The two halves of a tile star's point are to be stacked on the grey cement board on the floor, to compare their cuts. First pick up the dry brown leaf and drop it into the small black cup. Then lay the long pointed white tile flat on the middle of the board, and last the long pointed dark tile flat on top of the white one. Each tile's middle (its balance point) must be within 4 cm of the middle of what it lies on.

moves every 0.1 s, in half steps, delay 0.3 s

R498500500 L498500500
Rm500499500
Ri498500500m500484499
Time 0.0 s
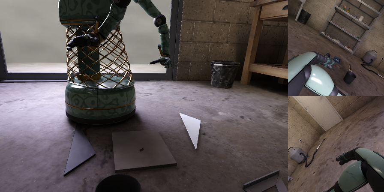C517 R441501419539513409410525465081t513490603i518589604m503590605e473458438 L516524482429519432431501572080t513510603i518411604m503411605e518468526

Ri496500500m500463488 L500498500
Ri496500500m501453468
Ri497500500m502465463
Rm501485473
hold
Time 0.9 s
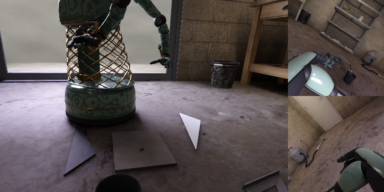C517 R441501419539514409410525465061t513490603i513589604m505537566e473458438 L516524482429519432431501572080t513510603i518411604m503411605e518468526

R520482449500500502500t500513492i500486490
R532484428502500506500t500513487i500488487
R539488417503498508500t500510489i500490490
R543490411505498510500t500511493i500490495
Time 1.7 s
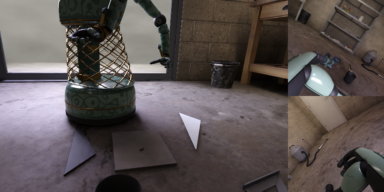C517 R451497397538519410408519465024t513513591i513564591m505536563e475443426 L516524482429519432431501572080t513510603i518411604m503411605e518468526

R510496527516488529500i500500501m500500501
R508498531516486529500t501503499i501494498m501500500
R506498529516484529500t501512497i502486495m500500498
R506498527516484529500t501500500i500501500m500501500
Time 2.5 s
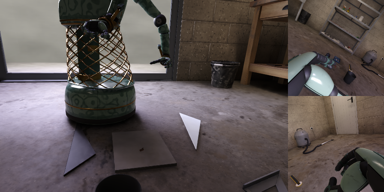C517 R459496401537558427416487448014t514521590i514557591m505537562e478430428 L516524482429519432431501572080t513510603i518411604m503411605e518468526

R515500511510474523500
R517500509508472521500
R520500506506470521500
R522502502505470518500e496496494
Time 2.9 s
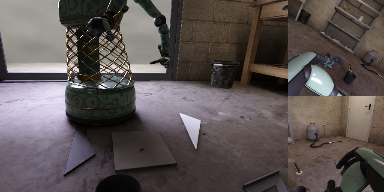C517 R462496405536570438428478434017t514518590i514560591m505536562e479427430 L516524482429519432431501572080t513510603i518411604m503411605e518468526

R522502500503468516500e495500490
R522502498499468514500
R526500496495468514500e503500508
R526502496493466511500e500506496
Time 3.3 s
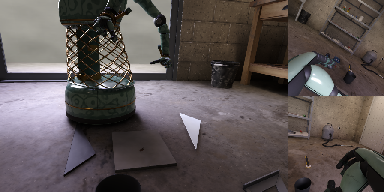C517 R467497406538579451452472417017t514518590i514560591m505536562e479425431 L516524482429519432431501572080t513510603i518411604m503411605e518468526

R525504494491466511500e500510498
R525504494489468511500e502512502
R526504496487468511500e500512500
R524506496487468511500e500516502
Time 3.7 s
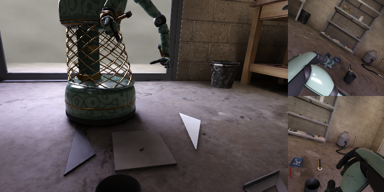C517 R473498405541580457477464410017t514518590i514560591m505536562e480427431 L516524482429519432431501572080t513510603i518411604m503411605e518468526

R524506496485468511500e503516508
R524506496485468511500e502516506
R524508496485470511500e498516498
R524510496485470511500e500514502
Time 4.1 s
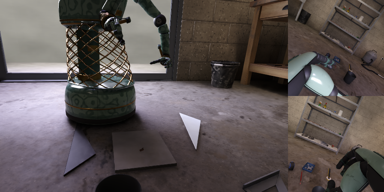C517 R480499405544580459503453412017t514518590i514560591m505536562e480430432 L516524482429519432431501572080t513510603i518411604m503411605e518468526

R524512498485470513500e500516504
R524512498487470513500e498510498
R524514498489470515500e495508492
R522516498489470517500e495508492
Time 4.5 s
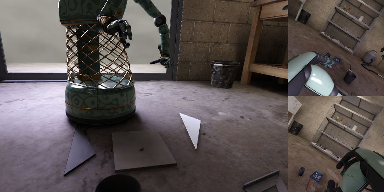C517 R485500404546579460524446419017t514518590i514560591m505536562e480432433 L517524482429519432431501572080t513510603i518411604m503411605e518468526

R518518497491470517500e495506490
R518518497492470519500e495498488
R516518497494470522500e496498494
R514520497496470522500e498492494
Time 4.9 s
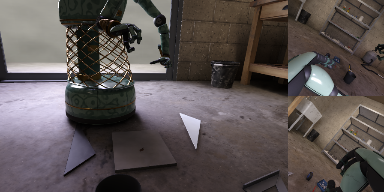C517 R490504403545582464551444435017t514518590i514560591m505536562e479435431 L516524482429519432431501572080t513510603i518411604m503411605e518468526

R512522499500472520500e495490486
R510522499502472520500e495492488
R510520497504472522500
R508520497508472523500
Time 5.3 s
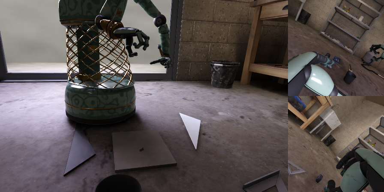C517 R494508403539587470570451449017t514518590i514560591m505536562e479434430 L516524482429519432431501572080t513510603i518411604m503411605e518468526

R506522498510472521500
R506522496513472519500
R506524496515474519500
R506524498517474519500
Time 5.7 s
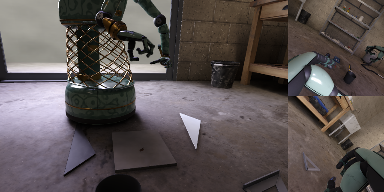C517 R495514403529594482587466464017t514518590i514560591m505536562e478432428 L516524482429519432431501572080t513510603i518411604m503411605e518468526

R504528498519476520500
R504530496521478518500
R502536496523480518500
R502544498523482518500
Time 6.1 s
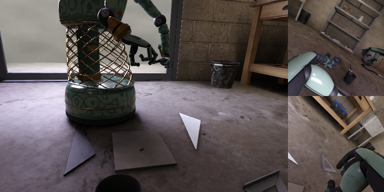C517 R497519403517598498596483480017t514518590i514560591m505536562e477432426 L516524482429519432431501572080t513510603i518411604m503411605e518468526

R500546498515488513500
R500542500507494507500
R498530502
hold
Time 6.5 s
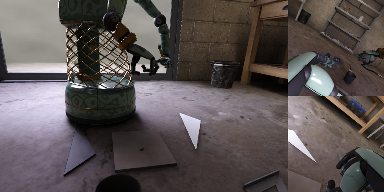C517 R497528403503599515600498492017t514518590i514560591m505536562e473437421 L516524482429519432431501572080t513510603i518411604m503411605e518468526

hold
hold
hold
R500500500 L498500500
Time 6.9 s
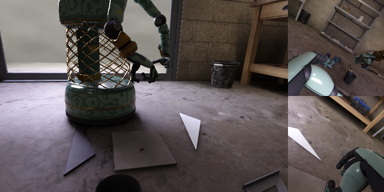C517 R497533403501599517600500494017t514518590i514560591m505536562e471444420 L516524482429519432431501572080t513510603i518411604m503411605e518468526

R500506500e500510502 L498504500e500506500
R498514502e500518502 L498512500e500514500
R498522502e500526500 L500522500e500524500
R500530500e500534500 L500530500e500532498
R500538500e498542500 L500538500e498540500
R498546502e496550500 L498546500e490550503
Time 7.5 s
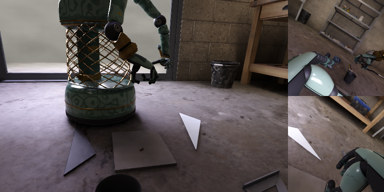C517 R497535403501599517600500494017t514518590i514560591m505536562e471446420 L516526482429519432431501572080t513510603i518411604m503411605e518469526

R498550502e494554500 L498550502e484556505
R500544500e496548500 L498546500e490550501
R500542500e498546500 L500542500e496546502
R500540500e498544500 L500540500e498544500
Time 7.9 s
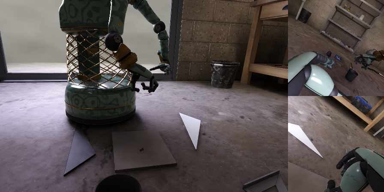C517 R497543403501599517600500494017t514518590i514560591m505536562e470454420 L516534482429519432431501572080t513510603i518411604m503411605e517478526

R498538500e500540500 L500538500e502538498
R498538502e500542500 L500538500e502540498
R500540502e500544500 L500542502e498544502
R500542500e498546500 L498544500e496546502
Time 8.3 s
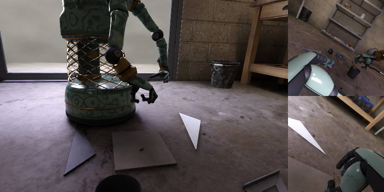C517 R497553403501599517600500494017t514518590i514560591m505536562e470464420 L516544482429519432431501572080t513510603i518411604m503411605e516488526

R500540500e500544500 L498540500e502540500
R500542500e500544500 L498540500e500540498
R500542502e498546500 L500542500e496544500
R498540502e500544500 L500540500e498542500
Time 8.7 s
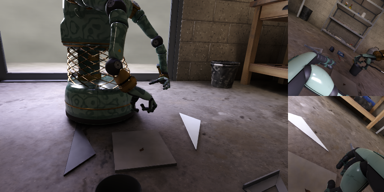C517 R497562403501599517600500494017t514518590i514560591m505536562e470473420 L516554482429519432431501572080t513510603i518411604m503411605e516498526

R498540500e500544500 L500540500e500542500
R500542500e498546500 L500540500e500542500
R500542500e498544500 L498540500e498542500
R500536500e500540500 L498538500e502538500
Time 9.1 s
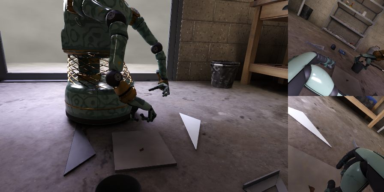C517 R497573403501599517600500494017t514518590i514560591m505536562e470485420 L516564482429519432431501572080t513510603i518411604m503411605e516509526

R498538502e500542500 L500540500e500540500
R500542502e500546500 L500542502e498544500
R500542500e500546500 L498540502e500542500
R500540500e500544500 L500540500e500540500
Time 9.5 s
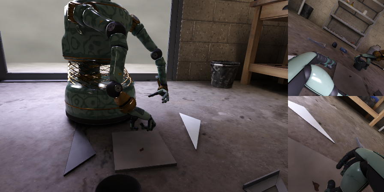C517 R497581403501599517600500494017t514518590i514560591m505536562e470491420 L516572482429519432431501572080t513510603i518411604m503411605e516515526

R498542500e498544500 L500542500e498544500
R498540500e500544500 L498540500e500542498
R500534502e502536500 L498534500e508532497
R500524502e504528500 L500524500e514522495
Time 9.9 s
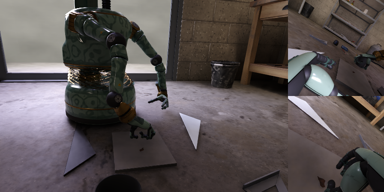C517 R497591403501599517600500494017t514518590i514560591m505536562e470503420 L516582482429519432431501572080t513510603i518411604m503411605e516527526

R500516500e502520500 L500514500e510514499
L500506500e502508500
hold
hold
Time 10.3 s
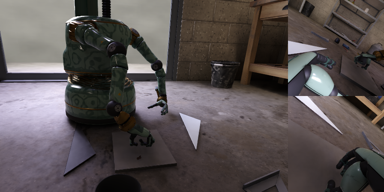C517 R497597403501599517600500494017t514518590i514560591m505536562e471508420 L516589482429519432431501572080t513510603i518411604m503411605e518532526

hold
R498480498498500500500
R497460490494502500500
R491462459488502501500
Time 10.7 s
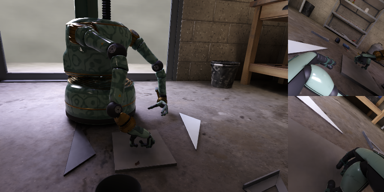C517 R497598403501599517600500494017t514518590i514560591m505536562e471509420 L516589482429519432431501572080t513510603i518411604m503411605e519532525

R488476429484502501500
R486498419482504501500
R486518423482504501500
R488530445488502501500
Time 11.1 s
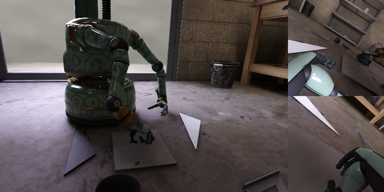C517 R496592398501599512600500493017t514518590i514560591m505536562e472503420 L516589482429519432431501572080t513510603i518411604m503411605e519532525

R494534473
R497522492
hold
R500500500
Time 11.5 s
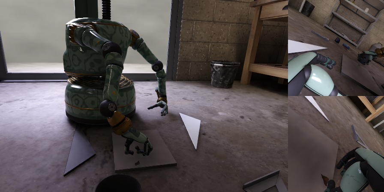C517 R493595382500600501600500491017t514518590i514560591m505536562e465511414 L516589482429519432431501572080t513510603i518411604m503411605e519532525

R502500500498500500500
R500500502
hold
hold
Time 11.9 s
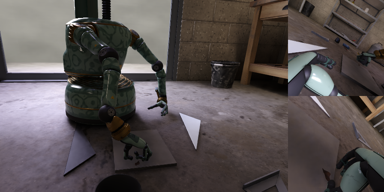C517 R493597381500600501600500491017t514518590i514560591m505536562e464512414 L516589482429519432431501572080t513510603i518411604m503411605e519532525

R502512500
R502524500500498500500
R500524502
R500516502500498500500
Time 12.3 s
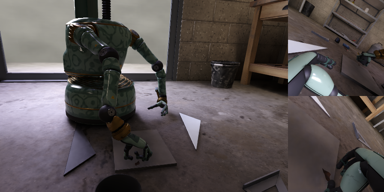C517 R493598381500600500600500491017t514518590i514560591m505536562e464514414 L516589482429519432431501572080t513510603i518411604m503411605e519532525

R500508500
hold
hold
Rt500504500i500497501
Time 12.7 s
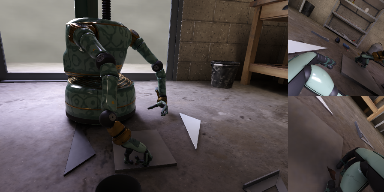C517 R494602381500600500600500492017t514518590i514560591m505536562e461518414 L516589482429519432431501572080t513510603i518411604m503411605e519532525

Ri500496501
Rt500504500
Rt500503501i500496501
Ri500496501
